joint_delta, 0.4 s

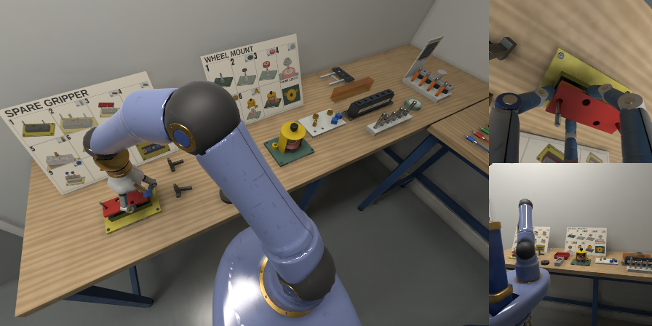R joints -36 34 16 95 -6 49 -50, 394 387 58, 0 10 -100, -21 97 10, 53, tips 0 -33 146, 30 18 146, -31 19 146. Torso joints 531. Base. Head -14 54. Camera 12 134 666, 57 -14 -81, -24 -97 0

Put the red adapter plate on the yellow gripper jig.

R499512499513497472502484t500506498i481494493m520494493 B500500500
